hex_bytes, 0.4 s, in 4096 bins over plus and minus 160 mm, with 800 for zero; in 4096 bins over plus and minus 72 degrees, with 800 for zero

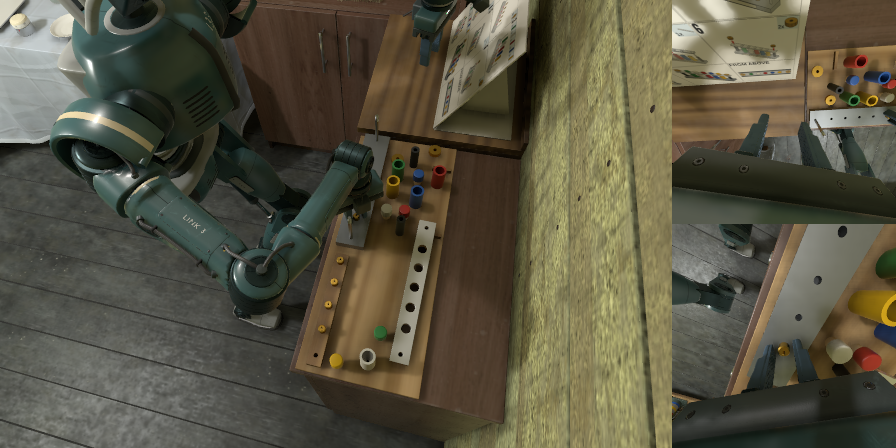R -14 876 510, 0 100 0, 92 0 39, 25. L 160 686 807, 0 100 -1, -51 -1 -86, 42. Base. Camera 917, -6 87 49, 100 7 0

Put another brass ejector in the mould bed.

7ED7ED600800800800BDF8008008008008008009E9800800800
